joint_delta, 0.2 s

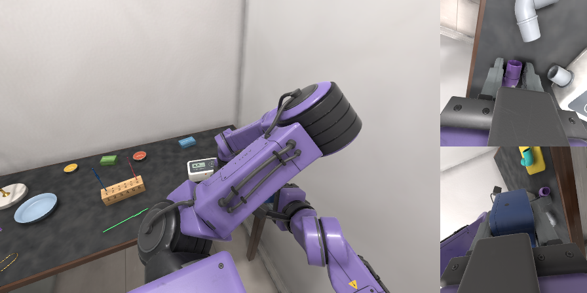R joints 64 -9 104 97 28 55 -72, 336 335 165, 15 89 -42, -22 -39 -89, 54. L joints 128 -4 -57 126 79 -59 107, 269 489 15, -6 -7 -100, -17 98 -6, 32. Torso joints 658. Camera 83 80 586, 29 72 -63, 93 -38 0

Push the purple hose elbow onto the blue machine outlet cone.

R499501501501500500501490 L500500500499499499501468
